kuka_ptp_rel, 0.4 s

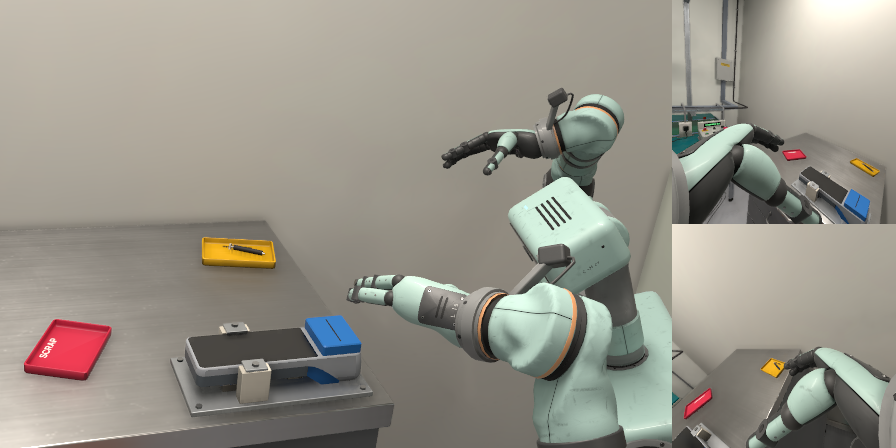R joints 122 119 -16 132 -113 125 -84, 352 -276 1167, 70 56 -44, 54 -82 -18, 81, tips 13 -10 103, 18 89 104, 3 90 105. L joints 71 96 19 103 144 -91 93, 458 266 1199, 12 -83 -54, -98 -3 -18, 81, tips 13 10 103, 18 -89 104, 3 -89 105. Torso joints 68. Base. Camera 536 1106 1641, 0 -92 -40, -99 -6 12

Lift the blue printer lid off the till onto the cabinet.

R: PTP_REL {A1 1.05, A2 -1.99, A3 -16.68, A4 1.90, A5 7.29, A6 -26.72, A7 1.71}
